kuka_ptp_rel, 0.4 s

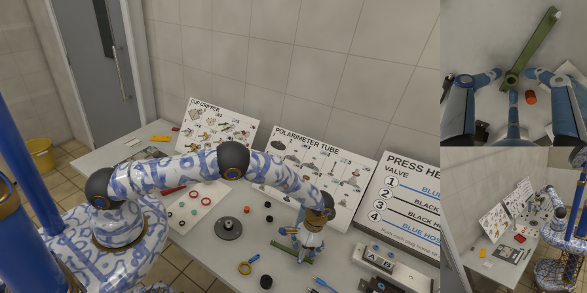R joints 54 66 8 64 -10 51 -51, 442 -453 821, 0 1 -100, 99 11 0, 46, tips 0 -32 146, 27 16 146, -27 15 146. Torso joints 585. Base. Camera -164 -531 1631, 66 49 -57, 61 -79 2

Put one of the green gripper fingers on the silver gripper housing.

PTP_REL {A1 -0.03, A2 0.42, A3 -0.03, A4 -0.25, A5 -0.02, A6 -0.17, A7 -0.01}
GRIP(41.2)
SET_thumb({thumb_x 0.0, thumb_y 4.3, thumb_z 0.0})
SET_index({index_x -3.5, index_y -2.7, index_z 0.1})
SET_middle({middle_x 4.1, middle_y -2.0, middle_z 0.1})
